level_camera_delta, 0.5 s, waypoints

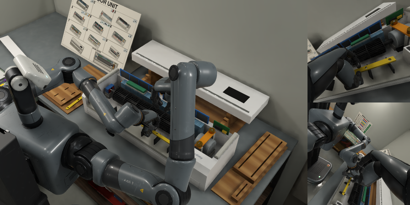R 29 770 782, -5 100 5, -80 -8 60, 15, tips 16 31 123, 25 63 125, 6 62 124, -13 40 67. L -6 1044 912, 12 99 -1, -46 4 -89, 2, tips 17 -32 107, 25 -56 110, 6 -45 64, -13 -42 57. Base. Camera 1165, 0 69 72, 100 0 0

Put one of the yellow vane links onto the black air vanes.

R500500500500500500501t500499500i500500500m500501500r500500500 L501507503500500500498t501494498i500507496m500500500r500501500 B500500500
